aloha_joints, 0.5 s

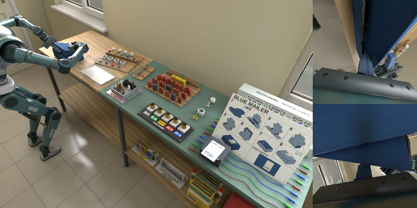R joints 56 37 -61 78 136 -65 98, 503 -53 941, -12 96 -25, -99 -13 0, 0. L joints 82 33 -92 121 58 -53 170, 415 -35 925, 33 -56 -76, 87 -14 47, 0. Torso joints 362. Base. Camera -266 -1717 1810, 56 49 -67, 66 -75 1
[1.434, 0.574, -1.614, 2.109, 1.015, -0.922, 2.961, 0.00, 0.975, 0.650, -1.065, 1.355, 2.380, -1.133, 1.702, 0.00, 0.362, 0.000, 0.000, 0.000]

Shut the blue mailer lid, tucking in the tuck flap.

[1.318, 0.583, -1.526, 2.146, 0.936, -0.999, 2.950, 0.00, 0.947, 0.655, -1.070, 1.365, 2.377, -1.125, 1.680, 0.00, 0.362, 0.000, 0.000, 0.000]
